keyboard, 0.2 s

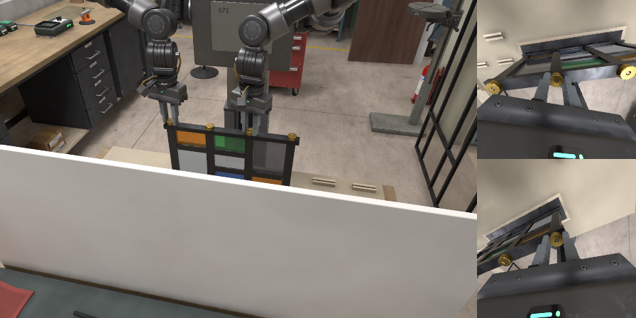R -203 576 929, 0 100 0, -91 0 41, 25. L 42 575 878, 0 100 0, -84 0 54, 25. Base. Camera 1722, 1 62 79, 100 -1 0

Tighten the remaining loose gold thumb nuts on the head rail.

R> e26 x25 L> e26 x25
